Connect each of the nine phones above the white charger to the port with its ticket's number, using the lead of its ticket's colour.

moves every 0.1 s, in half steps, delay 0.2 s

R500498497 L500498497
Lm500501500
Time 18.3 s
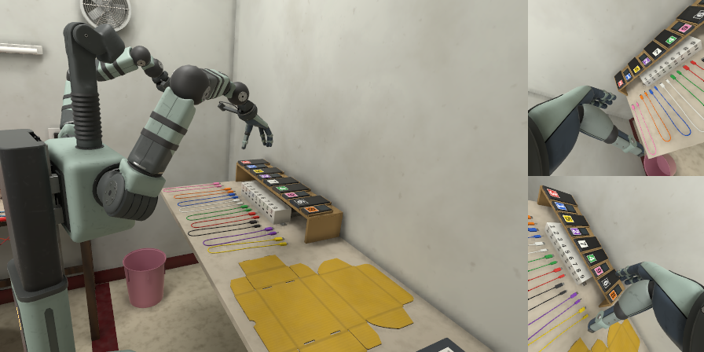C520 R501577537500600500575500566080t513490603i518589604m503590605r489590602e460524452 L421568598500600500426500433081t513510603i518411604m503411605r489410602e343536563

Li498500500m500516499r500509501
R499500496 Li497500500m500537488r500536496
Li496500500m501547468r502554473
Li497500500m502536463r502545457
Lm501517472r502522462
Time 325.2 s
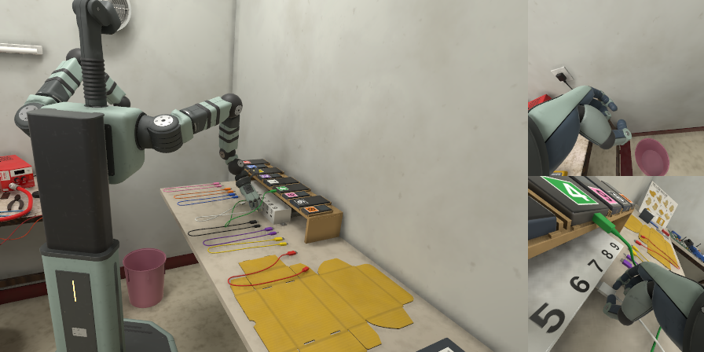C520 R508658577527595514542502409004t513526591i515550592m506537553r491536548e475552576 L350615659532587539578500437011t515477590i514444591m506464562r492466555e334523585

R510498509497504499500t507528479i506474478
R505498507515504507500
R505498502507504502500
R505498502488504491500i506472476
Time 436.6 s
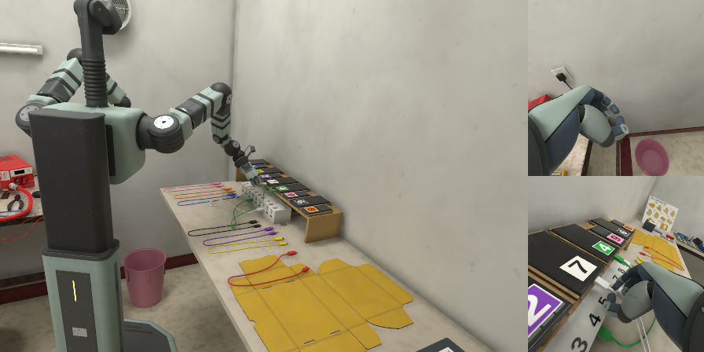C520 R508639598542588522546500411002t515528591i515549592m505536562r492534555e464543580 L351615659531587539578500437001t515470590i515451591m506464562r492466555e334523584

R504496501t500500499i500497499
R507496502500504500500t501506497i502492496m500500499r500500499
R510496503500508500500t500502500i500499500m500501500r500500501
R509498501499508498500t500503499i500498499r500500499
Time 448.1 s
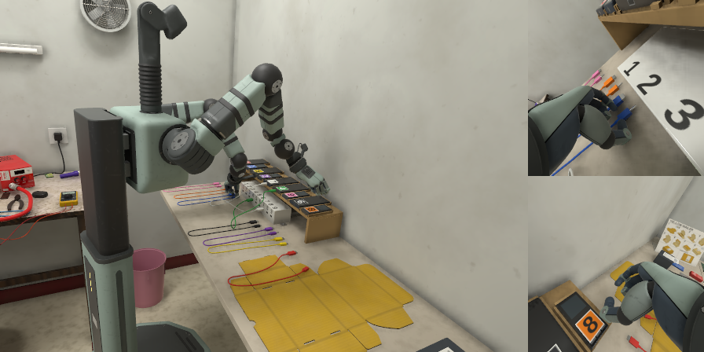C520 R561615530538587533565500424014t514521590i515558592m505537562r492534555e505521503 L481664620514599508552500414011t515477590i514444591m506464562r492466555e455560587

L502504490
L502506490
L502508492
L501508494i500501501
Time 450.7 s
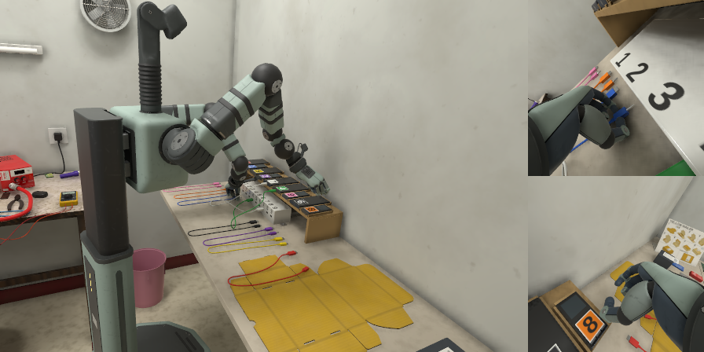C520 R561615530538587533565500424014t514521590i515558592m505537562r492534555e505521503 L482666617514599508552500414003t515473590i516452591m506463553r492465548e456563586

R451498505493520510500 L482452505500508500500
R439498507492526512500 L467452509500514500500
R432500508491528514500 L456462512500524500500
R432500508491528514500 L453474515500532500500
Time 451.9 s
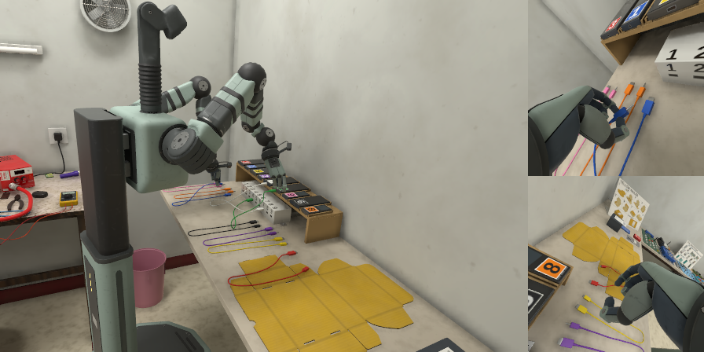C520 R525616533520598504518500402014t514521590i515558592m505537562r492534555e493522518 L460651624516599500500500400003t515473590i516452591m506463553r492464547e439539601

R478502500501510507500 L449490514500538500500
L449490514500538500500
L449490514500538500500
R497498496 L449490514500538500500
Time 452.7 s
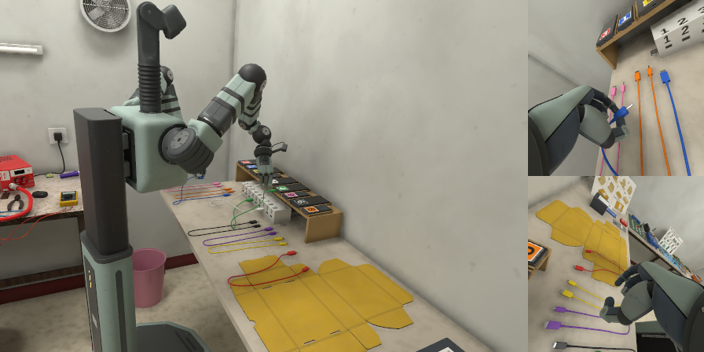C520 R515617534512599501504500400014t514521590i515558592m505537562r492534555e494522519 L438648630514599491448500415003t515472590i516452591m506463553r492464547e395534622

L479494503503520499500
hold
hold
hold
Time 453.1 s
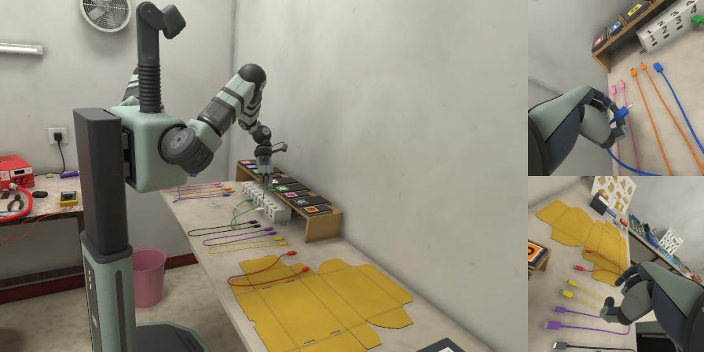C520 R516617534512599501504500400014t514521590i515558592m505537562r492534555e494522519 L430647632513599488431500428003t515472590i516452591m506463553r492464547e380535622

hold
hold
hold
R500500496
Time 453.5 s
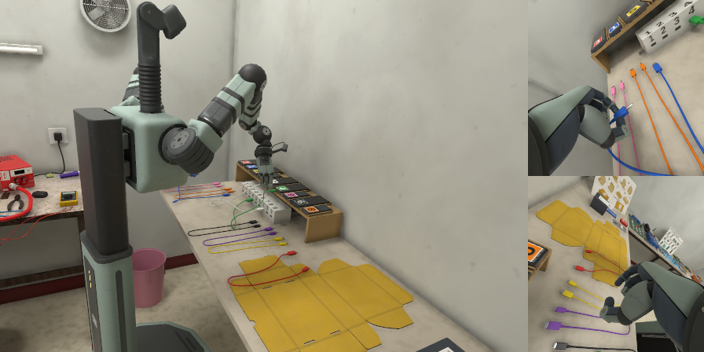C520 R516617534512599501504500400014t514521590i515558592m505537562r492534555e494522519 L430647632512599489430500428003t515472590i516452591m506463553r492464547e380535622

L500498496
hold
hold
hold
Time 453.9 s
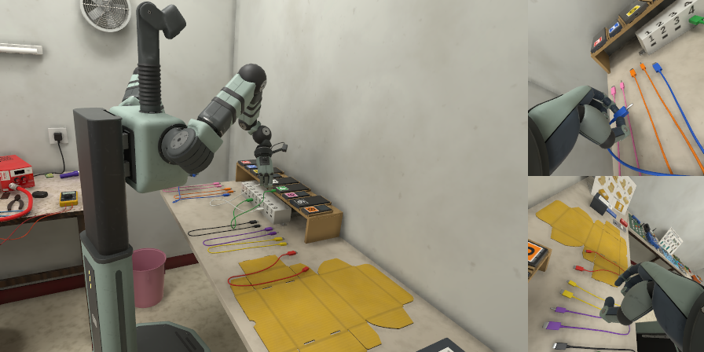C520 R516617534512599501504500400014t514521590i515558592m505537562r492534555e494522519 L430647632512599489430500428003t515472590i516452591m506463553r492464547e380535622

hold
L502498496
L504498495 B501501502
L508498493500502500500 B501502504
L509498491 B501502506
L512500488500502500500 B502503507
L517498484500504500500 B503504509
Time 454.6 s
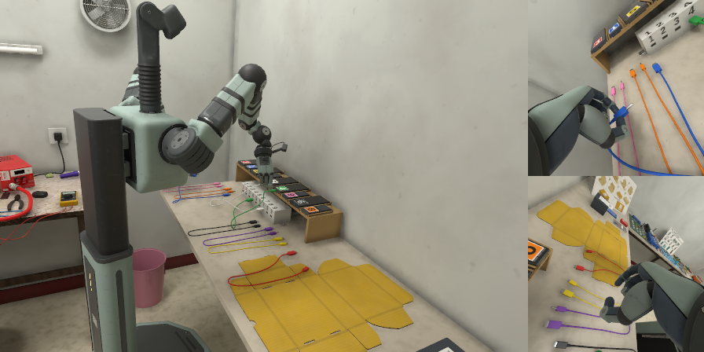C520 R516617535512599501505500400014t514521590i515558592m505537562r492534555e494522520 L430647632512599489430500428003t515472590i516452591m506463553r492464547e380535623

L520498483500506500500 B503504510
L522498484500506500500 B503505511
L523498481500504500500 B504506513
L526498477500506500500 B504506515
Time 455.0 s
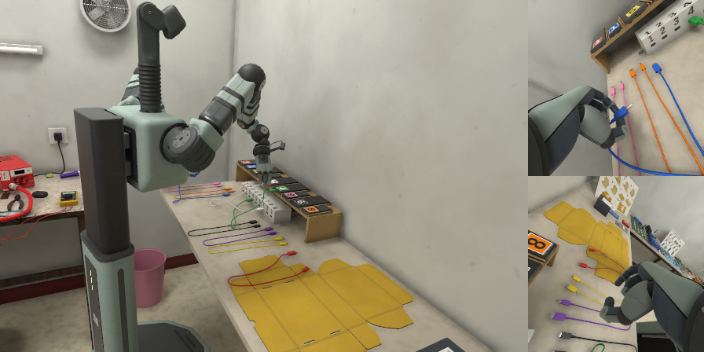C520 R515617540512599501508500400014t514521590i515558592m505537562r492534555e494522524 L430647632512599488430500428003t515472590i516452591m506463553r492464547e380535624

L528500477500506500500 B504506516
L531500474500506500500 B505507516
L534498473500508500500 B505508518
L535498472500508500500 B505508519
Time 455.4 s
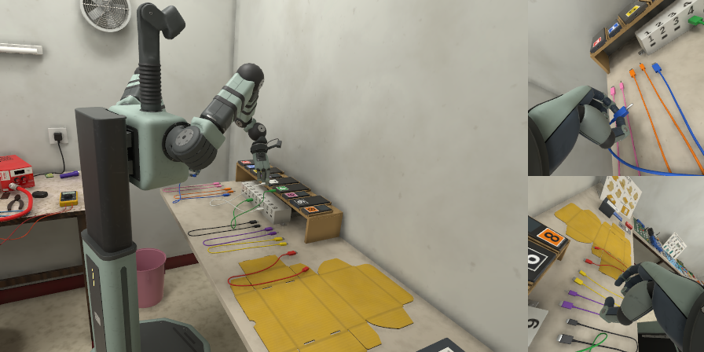C520 R513617547512599502511500401014t514521590i515558592m505537562r492534555e492522530 L430647632512599488430500428003t515472590i516452591m506463553r492464547e380535626

L537498471500508500500 B506508520
L538498470500510500500 B506509521
L540498469500510500500 B506509522
L541498468500508500500 B506509522
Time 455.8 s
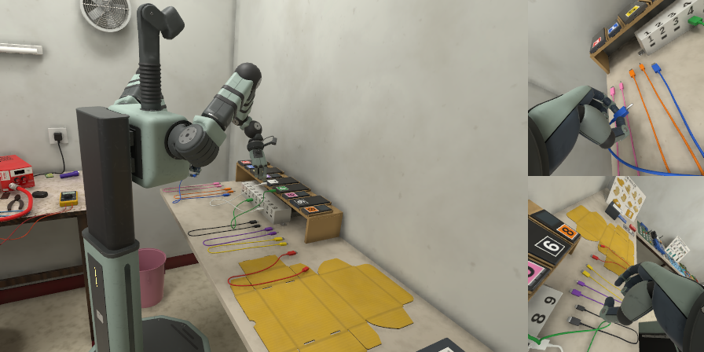C520 R509617558512599502518500402014t514521590i515558592m505537562r492534555e490522539 L431647632512599488430500428003t515472590i516452591m506463553r492464547e381535629

L543498467500508500500 B507510523
L543498465500510500500 B507510523
L542500467500510500500 B507510523
L544500466500510500500 B506510524
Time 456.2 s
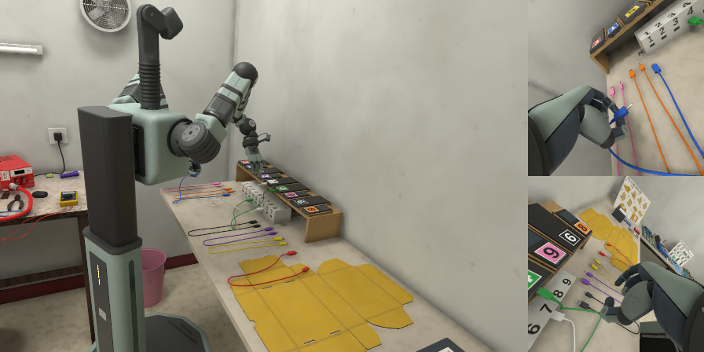C520 R506617568512599503524500403014t514521590i515558592m505537562r492534555e487522550 L431647632512599488430500428003t515472590i516452591m506463553r492464547e382535631

L545498464500510500500 B506510524
L544498464501510498500 B507510524
L544498464503510500500 B507510524
L544500467500510500500 B507510524
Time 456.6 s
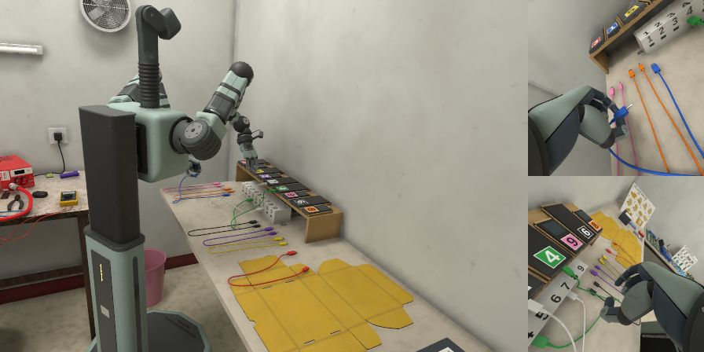C520 R500617580512599504531500405014t514521590i515558592m505537562r492534555e483522561 L431647632512599488430500429003t515472590i516452591m506463553r492464547e384534632

L543498466500510500500 B507510524
L541498467500510500500 B507510523
L541498468500510500500 B506510523
L540500467500508500500 B506509522
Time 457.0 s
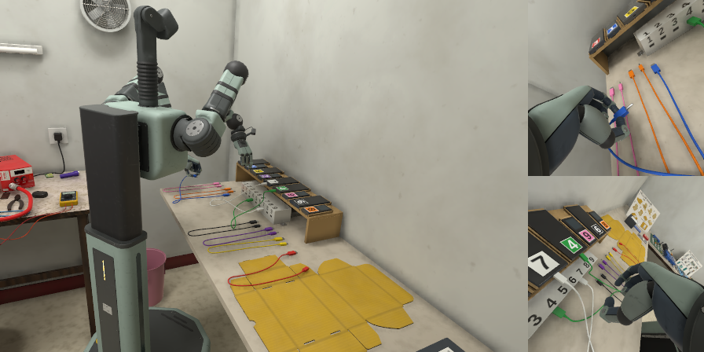C520 R494617592511599505538500407014t514521590i515558592m505537562r492534555e478522572 L431647632512599488430500429003t515472590i516452591m506463553r492464547e385534633

L538498468500508500500 B506509521
L537498470500508500500 B506509520
L536500472500508500500 B505508520
L534500475500508500500 B505507519
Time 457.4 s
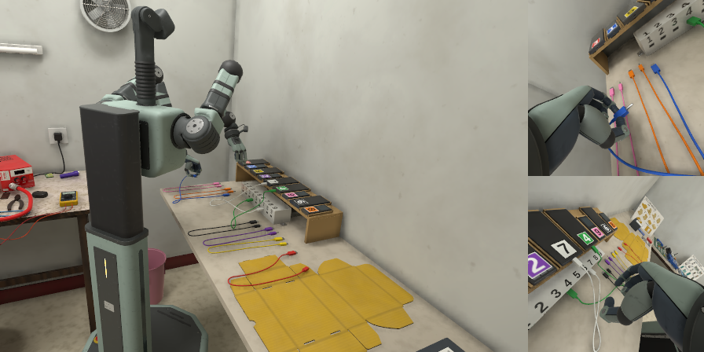C520 R486617604511599506545500411014t514521590i515558592m505537562r492534555e473522581 L432647632512599488430500429003t515472590i516452591m506463553r492464547e385534633

L531498475500508500500 B505507517
L530498474500506500500 B505507516
L526498478500506500500 B504507515
L526498481500506500500 B504506514
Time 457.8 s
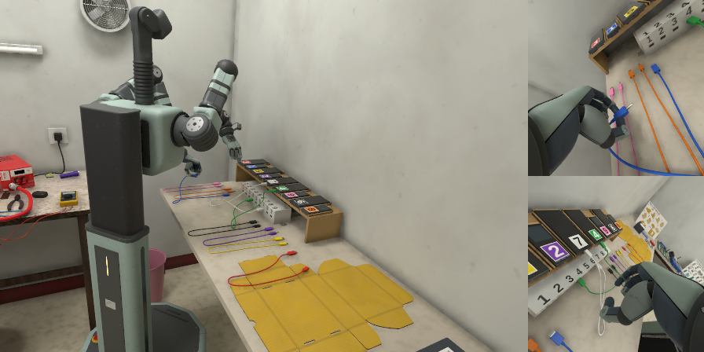C520 R480617612510599506550500413014t514521590i515558592m505537562r492534555e468522589 L432647632512599488430500429003t515472590i516452591m506463553r492464547e385534632

L523498484502506499500 B504505512
L520498483 B503504511
L517500486500504500500 B502504510
L515500487 B502503508
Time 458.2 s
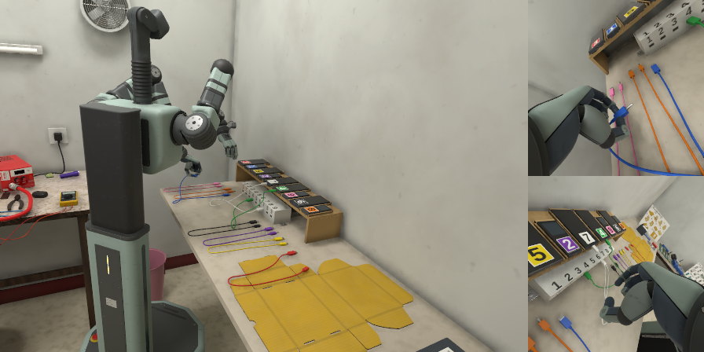C520 R475617619510599507553500415014t514521590i515558592m505537562r492534555e464522594 L432647632512599488429500429003t515472590i516452591m506463553r492464547e384535632

L511498488500502500500 B502503506
L507498493 B502502505
L504498495
L502500496500502500500
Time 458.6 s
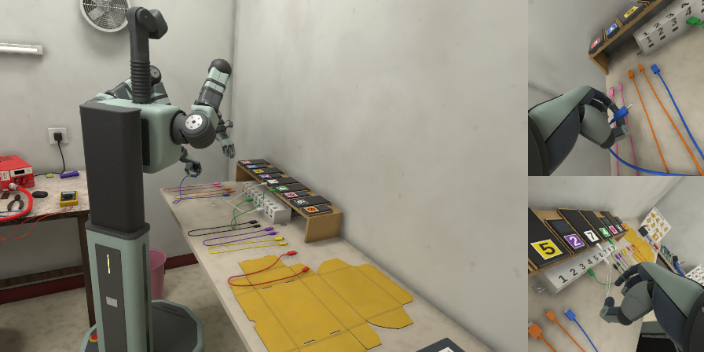C520 R472617622510599507556500417014t514521590i515558592m505537562r492534555e461522597 L432647632512599488430500429003t515472590i516452591m506463553r492464547e383535631

hold
hold
hold
hold
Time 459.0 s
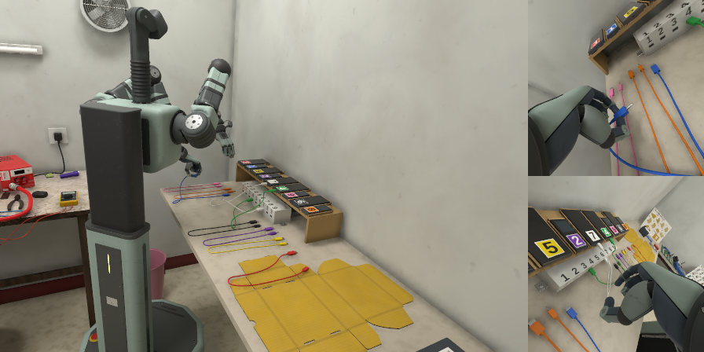C520 R471617623510599507556500417014t514521590i515558592m505537562r492534555e461522598 L432647632512599488429500429003t515472590i516452591m506463553r492464547e383535631

hold
hold
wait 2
R493514497500502500500 L488498500500496500500
R486532497 L473498503500494500500t501496499i500505498
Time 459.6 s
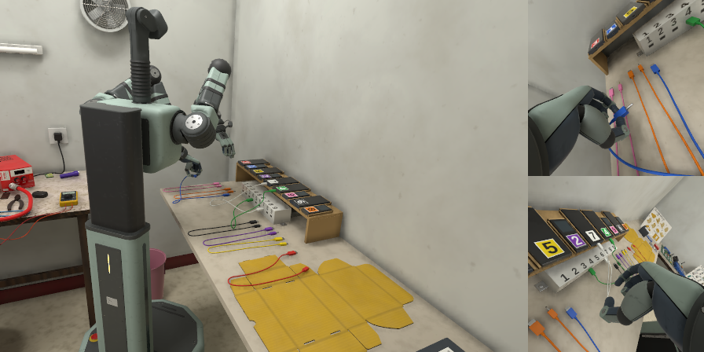C520 R471617623510599507556500417014t514521590i515558592m505537562r492534555e461522598 L432647632512599488429500429003t515472590i516452591m506463553r492464547e383535631

R480552499500504500500 L461500506500490500500
R475568498500508500500 L455500508500488500500
R473582499500508500500 L458498508501488502500
R475592498500508500500 L466498506501490502500
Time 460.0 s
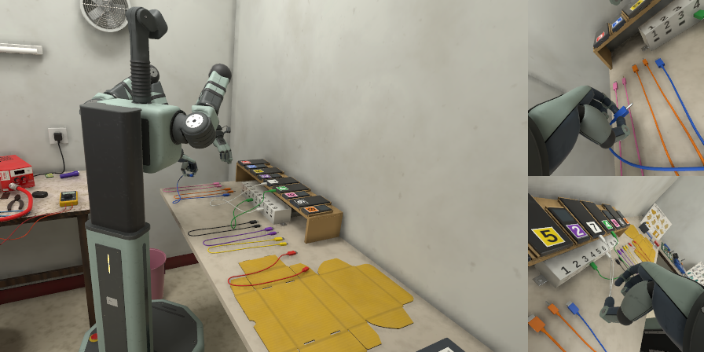C520 R468626622510599506553500415014t514521590i515558592m505537562r492534555e461527602 L426647633513599489434500425003t516473590i515452591m506463553r492464547e381535632

R483592497502508499500 L481500500500494500500
R491588497502508499500
R496576498500506500500
R499562498500504500500
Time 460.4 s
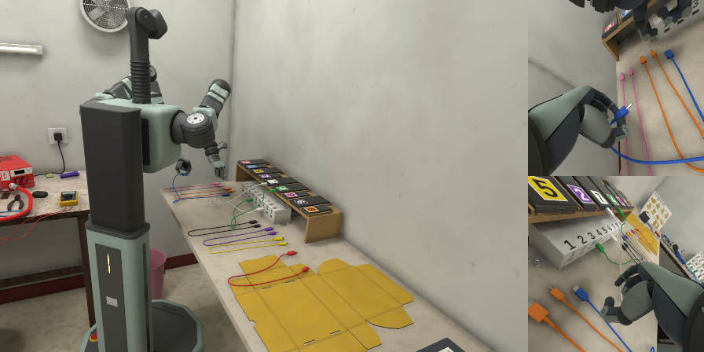C520 R464646622511599506548500412014t514521590i515558592m505537562r492534555e460542610 L420647635513599490438500421003t516473590i515452592m506463553r492464547e378534633

R501546497 L499498498
R499532496
R499516498
R499504498
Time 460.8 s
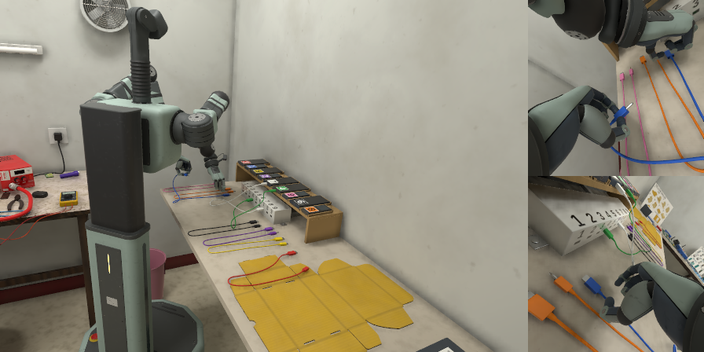C520 R463659622511599505545499411014t514521590i515558592m505537562r492534555e459555614 L420647635513599490438500421003t516473590i515452592m506463553r492464547e378534633

hold
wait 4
R500498500
hold
hold
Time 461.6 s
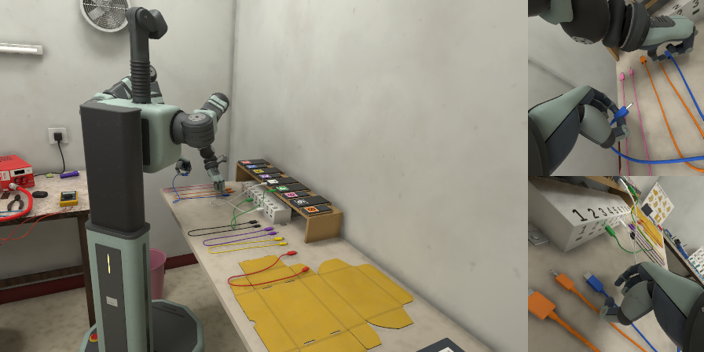C520 R463660622511599505546500411014t514521590i515558592m505537562r492534555e459556615 L420647635513599490438500421003t516473590i515452592m506463553r492464547e378534633

hold
R507502500500502500500
R515506505500504500500
R519510507500506500500
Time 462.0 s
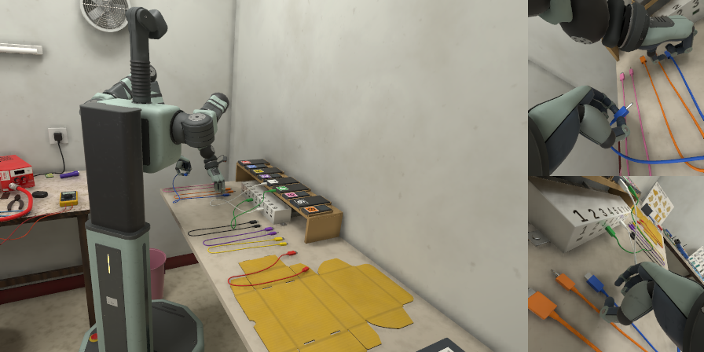C520 R464660623511599505545500411014t514521590i515558592m505537562r492534555e459556615 L420647635513599490438500421003t516473590i515452592m506463553r492464547e378534633

R518514505500506500500
R511516502500504500500
R503514501
R499510498
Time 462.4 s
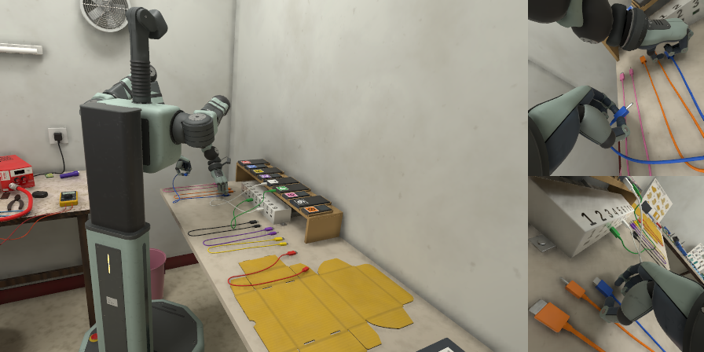C520 R467663624511599505542500409014t514521590i515558592m505537562r492534555e460559615 L420647635513599490438500421003t516473590i515452592m506463553r492464547e378534633

R498508497
R501506497
R501504497
hold
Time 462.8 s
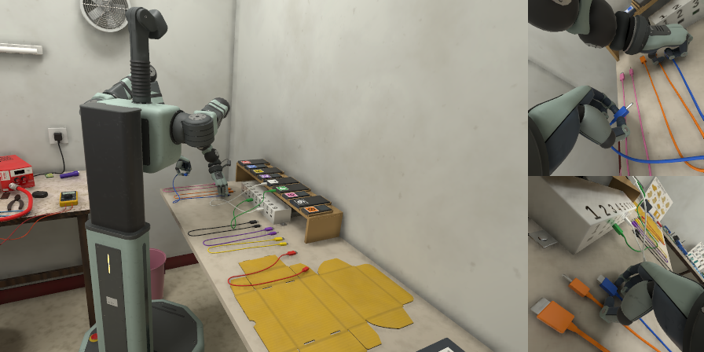C520 R467665624511599505541500409014t514521590i515558592m505537562r492534555e460562616 L420647635513599490438500421003t516473590i515452592m506463553r492464547e378534633

hold
Rt500502500i500498500
Rt500505500i500495500
Ri500495500
Ri500495500
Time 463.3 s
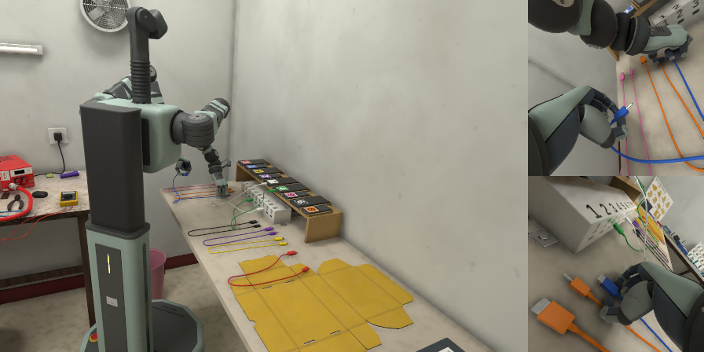C520 R467666624511599505542500409013t514521590i515557592m505537562r492534555e460562616 L420647635513599490438500421003t516473590i515452592m506463553r492464547e378534633

Ri500495500
Rt500502500i501495500
Rt500503500
Rt500501499i500497498
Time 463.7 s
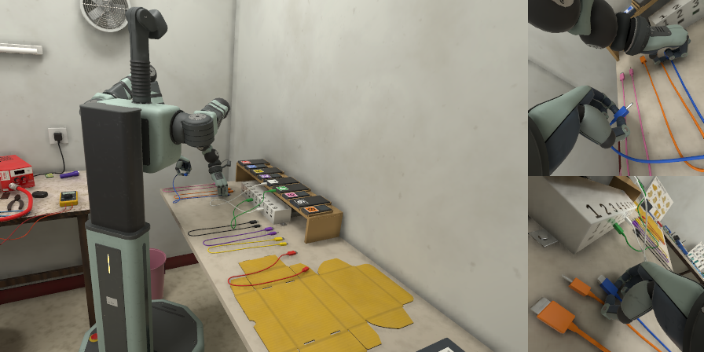C520 R467666624511599505542500409007t514525591i515551592m506537562r492534555e460562616 L420647635513599490438500421003t516473590i515452592m506463553r492464547e378534633

Rt501504498i501494497m500500498r500500498
Rt501505498m500500497 Lt499495498i501505498
Rr500500498
Rm500500497r500500498
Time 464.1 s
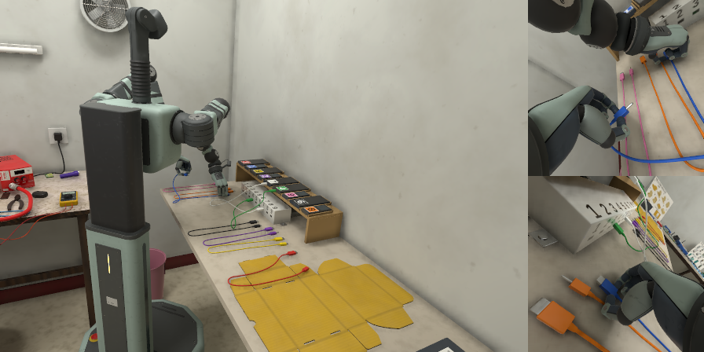C520 R467666624511599505541500409005t515525590i515550592m506537561r492534554e460562616 L420647635513599490438500421003t516473590i515452592m506463553r492464547e378534633

Rm500500497r500500498
Ri501494497r500500498
Rt500505498m500500497r500500498
hold
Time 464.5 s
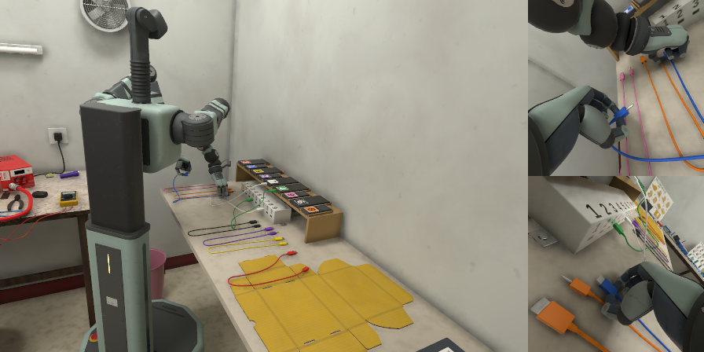C520 R467666624511599505542500409005t515525590i515550592m506537557r492534552e460562616 L420647635513599490438500421003t515473590i515452592m506463553r492464547e378534633

Rm500500498r500500498
Rm500500498r500500498
hold
R499498498t501507497i501493496m500501499r500501498
R501488497502498499500t501512495i502488494m500501500r500501499
R504476495501494497500t502516492i503484491
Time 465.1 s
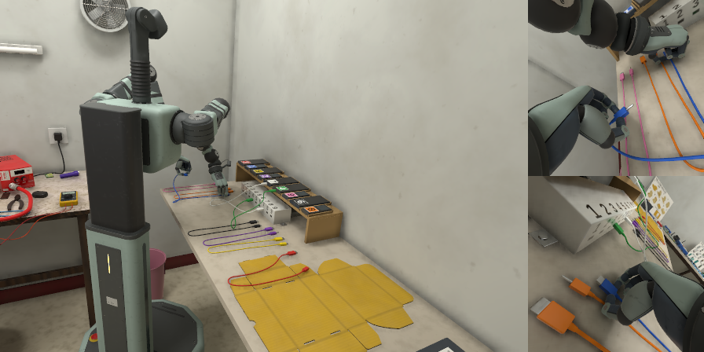C520 R467666624511599505542500409005t514525590i515550592m506537554r492534549e460562616 L420647635513599490438500421003t515473590i515452592m506463553r492464547e378534633

R518468484500488493500i504484490r500501499
R531468475501484490500t502517491m500500499
R539480479499486491500
R541494490498492494500i504484489
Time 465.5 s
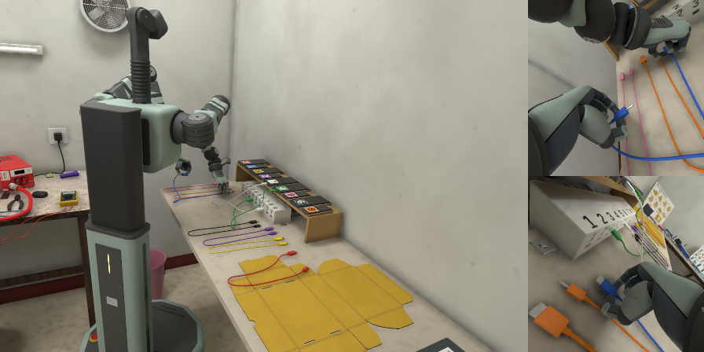C520 R469662623514599506546499411005t515525591i515549592m506538554r492535548e460558615 L420647635513599490438500421003t515473590i515452592m506463553r492464547e378534633

R535500499501496497500
R525502502
hold
hold
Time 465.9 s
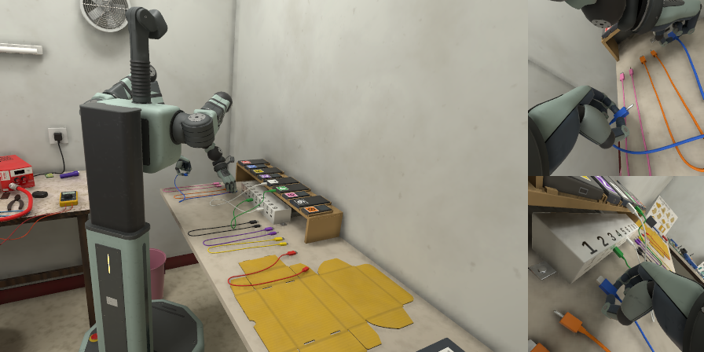C520 R478659621518598507552496415005t515525591i515549592m506538553r492536547e463555614 L420647635513599490438500421003t515473590i515452592m506463553r492464547e378534633

R499498498
hold
hold
R503498501499502503500
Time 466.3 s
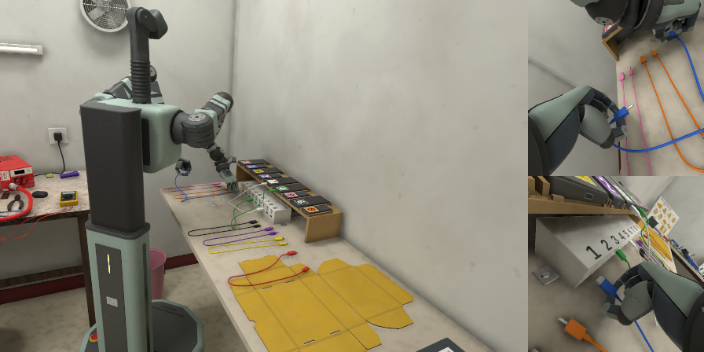C520 R480660621518598507552497415005t515525591i515549592m506538553r492536547e463555614 L420647635513599490438500421003t515473590i515452592m506463553r492464547e378534633

R508498505501504504500
R510498505501504504500
R509500503498504504500
R508500505
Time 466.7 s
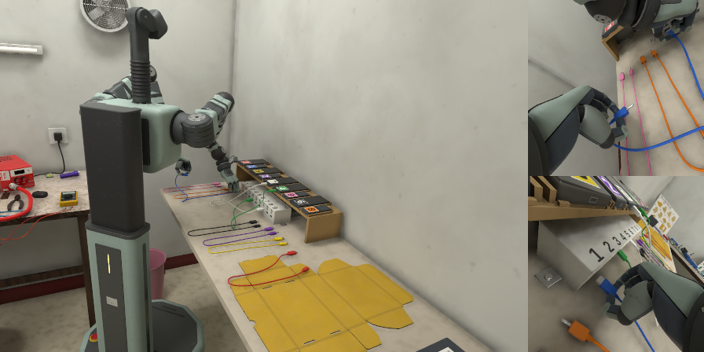C520 R481660622516598507551498414005t515525591i515549592m506538553r492536547e464555614 L420647635513599490438500421003t515473590i515452592m506463553r492464547e378534633

R506498501
R503498501
R503500501
R502500499
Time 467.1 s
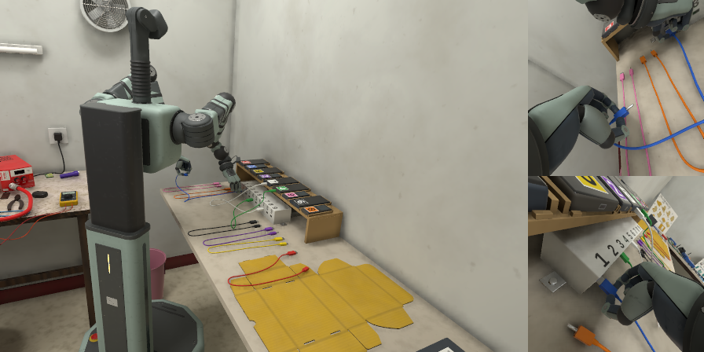C520 R482660623515599505550497413005t515525591i515549592m506538553r492536547e465555614 L420647635513599490438500421003t515473590i515452592m506463553r492464547e378534633

R502500496
R502500496
R503500498
hold
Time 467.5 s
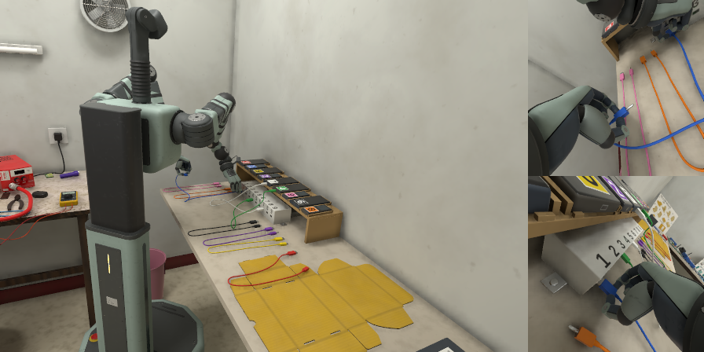C520 R483660623515599506550497413005t514525591i515549592m506538553r492536547e466556614 L420647635513599490438500421003t515473590i515452592m506463553r492464547e378534633

R503498501
R503498501497500499500
R504498502496500498500
R506498501502500499500
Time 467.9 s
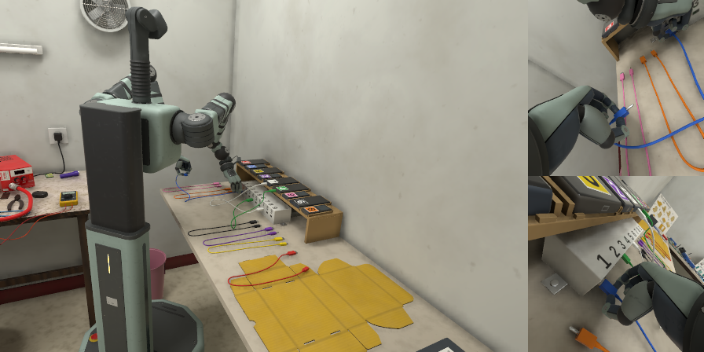C520 R483660623515599505550497413005t514525591i515549592m506538553r492536547e466556614 L420647635513599490438500421003t515473590i515452592m506463553r492464547e378534633

R506498501508500502500
R504500499507500503500
hold
R503498501
